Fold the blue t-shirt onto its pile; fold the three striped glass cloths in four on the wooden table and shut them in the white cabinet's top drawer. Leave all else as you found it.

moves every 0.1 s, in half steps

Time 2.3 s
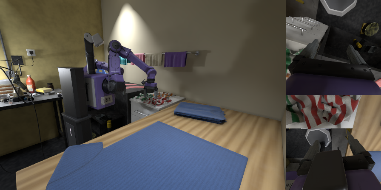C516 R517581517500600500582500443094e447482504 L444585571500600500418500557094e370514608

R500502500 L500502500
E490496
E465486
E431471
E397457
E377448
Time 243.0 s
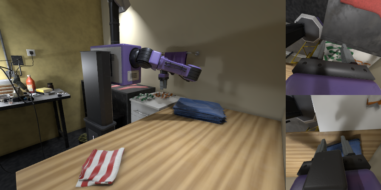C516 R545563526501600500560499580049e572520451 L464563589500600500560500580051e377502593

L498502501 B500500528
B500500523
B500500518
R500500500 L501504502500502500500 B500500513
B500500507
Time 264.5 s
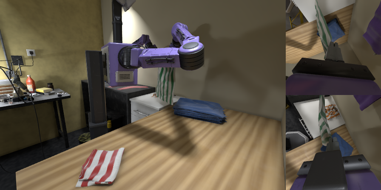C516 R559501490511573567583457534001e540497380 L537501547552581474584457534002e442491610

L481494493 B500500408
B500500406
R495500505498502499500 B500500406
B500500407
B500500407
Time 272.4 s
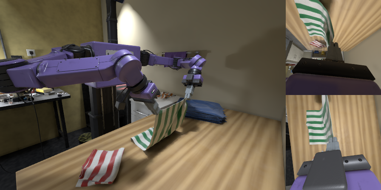C516 R514552365548580535571488430001e402514348 L559552409467582453570488430002e569507520

R541540456500502503500 L543538458
R544536456501500501500 L544536456501498501500
R545534455501500501500e569522504 L544534456501500501500
R545530455503500503500e572522507 L544532456503500503500
R545530455 L545530455
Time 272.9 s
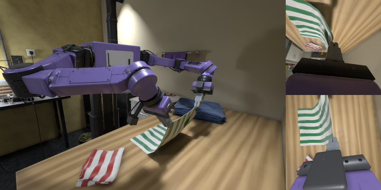C516 R524560355547580537571491430001e414518348 L569560400465582455570491429002e570511508

R544526456503502503500 L545526455503498503500e493522419
R538520462 L538520462
R528514469 L530514470
R517508483 L516508484
hold
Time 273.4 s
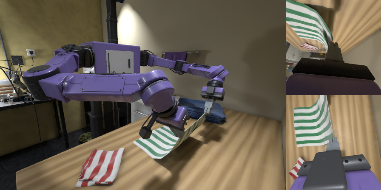C516 R532564347546580538571493430001e424519350 L577564392464582456570493429002e569513497

L499500501501500499500
hold
hold
L499502501500500500500
hold
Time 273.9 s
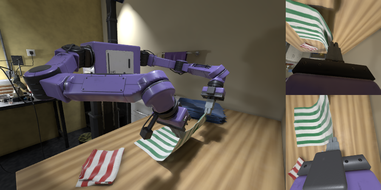C516 R532564347546581537570493429001e424519350 L577564391465583457570493429002e569513497

hold
R494500503
R493498501
R493498501 L497500503
hold
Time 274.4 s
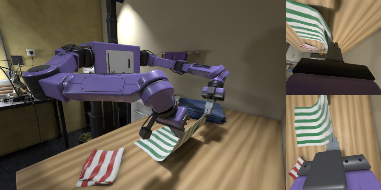C516 R532564347546580538570493429001e424519350 L577564391464583457570493429002e569513497

R496500501
hold
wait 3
R489502514499500501500 L491500511499500499500
R480502525497502500500 L484500521497502497500
R466502542493504499500e466508497 L473502535497504494500
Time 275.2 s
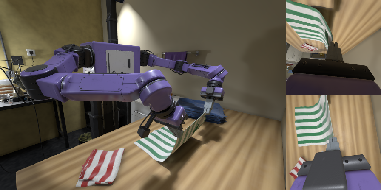C516 R530564349546581537570492429001e422519349 L576564393465583456570492429002e569513499

R456504555492506497500 L464504547496504493500
R447506563489506497500 L459508555496506490500
R446510565489506497500 L456510558494506491500
R446512565487504496500 L455512556493506490500e497504554
R449516562489504494500 L453516555493504490500e494506554
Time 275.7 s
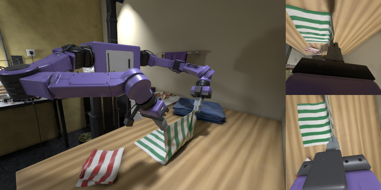C516 R520566361550582527566484427001e408518349 L568566404469583454567484427002e570512512

R449526559489504494500 L453526555493504490500e491510554
R450536555490502493500 L453536552490502490500e488512554
R455546551489500491500 L455546551490502490500
R457554548490500490500 L457552548489500491500
R459556547489500489500e465522515 L459556547489500491500
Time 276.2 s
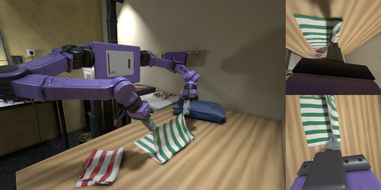C516 R511574372555581520564474428001e397519350 L559574414475582448564474428002e567514525

R459558547490500490500e466526517 L459558547489500491500
R459558544487500490500 L459558547489500489500
R460558542489500491500 L460558545489500489500
R466550537489500491500 L466550537490500490500
R474540528493500493500 L474540528493500493500
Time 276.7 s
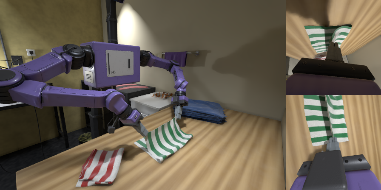C516 R503585381560578514562464430001e389523354 L551586423481579442562464430002e563514535

R483526517 L486524517
hold
hold
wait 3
L496500501
L494500500
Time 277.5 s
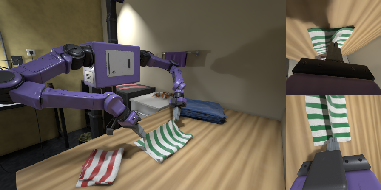C516 R501588382561578513562463431001e388524355 L550588424482579441562463431002e562515536

hold
L494500500
hold
hold
hold
hold
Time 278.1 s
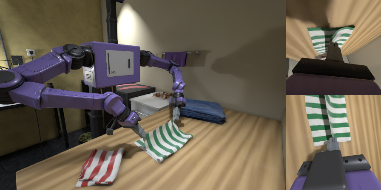C516 R501588382561578513562463431001e388524355 L549588424482579441562463431002e563515536

R494508508497500500500 L494506506499500499500
R489514514496502499500 L489514511497500497500
R480526523492502497500 L480524520496500496500
R473532530490504496500 L474532528493500493500
R470538532490504496500 L472538531494500491500
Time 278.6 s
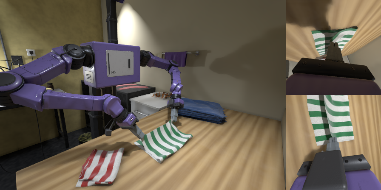C516 R499591384562578510561460431001e386526356 L547591426483578440561460431002e562515538

R469540534490504496500 L472542534493500490500
R469540534490502496500 L470542532493500493500
R470540532492500494500 L472540531493500493500
R476534530492500494500 L474534528494500494500
R480528523 L479526521494500494500
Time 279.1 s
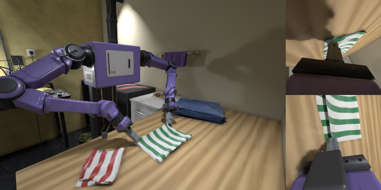C516 R493599392565575503558453434001e383530359 L541599433488576436558453434002e559516542

R489518514497500497500 L486518514
hold
hold
hold
hold
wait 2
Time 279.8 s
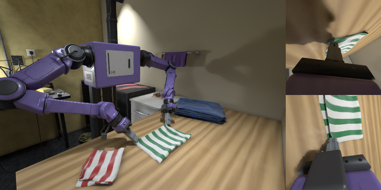C516 R492601393566575503558452434001e382531360 L540601434489575435558452434002e559517543

L496502501
R497504500
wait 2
L496500501
hold
R499502501500500500520 L496502501500500500520
hold
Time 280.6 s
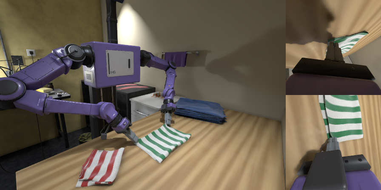C516 R492601392566575503558452434012e382531360 L540601434489575435558452434018e559517543

hold
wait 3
R497500503 L497500503
R489494503 L497494511
R477484503499500501500 L499484521
R466468503499504507500 L503468534507498499500
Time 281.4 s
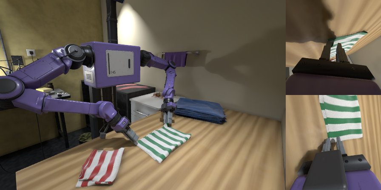C516 R491600392566575503558452434021e381530360 L540600435488575435558452434022e558516544

R458454500499506516500 L506454540517494497500
R460442497500510525500e497470489 L508444540527492496500
R463440494501510533500e509478486 L508440534531490494500
R473446496501510530500 L507446524530490496500
R483458497501506524500 L506458517523492497500
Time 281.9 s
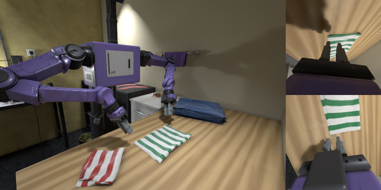C516 R483588391551586499561463430021e379523358 L542587443494586449561463430022e556508549

R490474499500504514500 L503474508516496499500
hold
hold
L499502501500500500500
hold
hold
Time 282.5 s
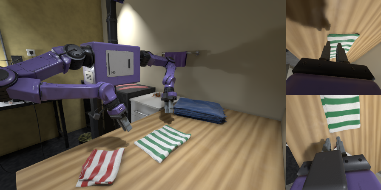C516 R482585391547588499562466429021e380523357 L542585443495588453562466429022e557507548

R499500501500506503522 L504498493503506497522
R499500501501514504500 L511492480507514496500
R499498501504526507500 L519486462511524492500e528534444
R500500500506534509500 L521484448516532490500
R501498501507540510500 L519484439517536489500
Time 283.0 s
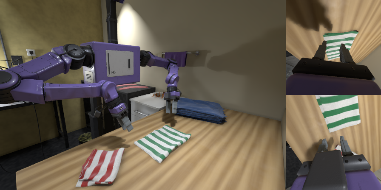C516 R482585391543590494552470420043e383525357 L546583437493592461549469419044e560511542

R501500501508540511500 L517484435517538489500
R503498503508540511500 L513486434517538489500
R504500501507540510500e542530497 L509488432518540487500
R504500501507540510500 L503490432518540487500
R504502501507542510500 L497492432518540487500
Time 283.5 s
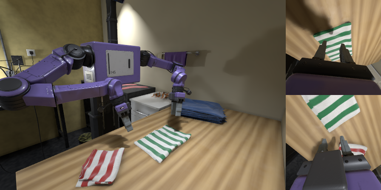C516 R483584391533594488528478406043e391530356 L548580422492597475521478405044e567517522

R504500501507542510500 L495494432518538487500
R504500501507540510500 L492496432518538487500e503510378
R506500500507540510500e544520502 L488498433518538487500e495510381
R507500501507540510500 L482498433518538487500e488508383
R507500501510540510500 L478498435517538489500
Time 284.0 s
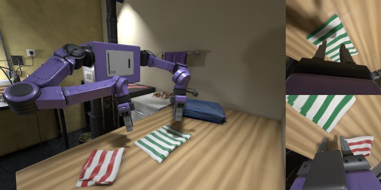C516 R485584391522596485500485401043e399534356 L546579408495600491492491401044e568518498

R507502501508540509500 L475498438517538489500
R507502501508542506500 L471500439514538489500
R508504503508542503500 L465504439511538492500e464504401
R510506501510542499500 L461508435507538493500e458512409
R511510500511542494500 L456514433504538496500e452518415
